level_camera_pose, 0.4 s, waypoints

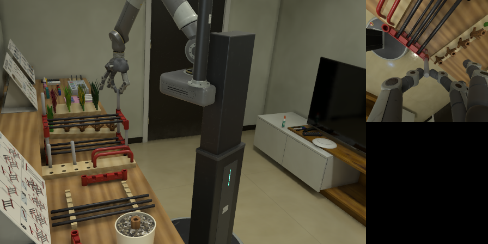R -316 537 1800, -2 100 1, -86 -2 51, 10, tips 0 -19 176, 30 95 176, 0 15 178, -30 95 176. Base. Camera 846, 2 36 93, 100 -6 0
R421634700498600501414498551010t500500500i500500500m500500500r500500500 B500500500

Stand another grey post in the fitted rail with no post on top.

R421634700498600501414498551014t500498500m500503500
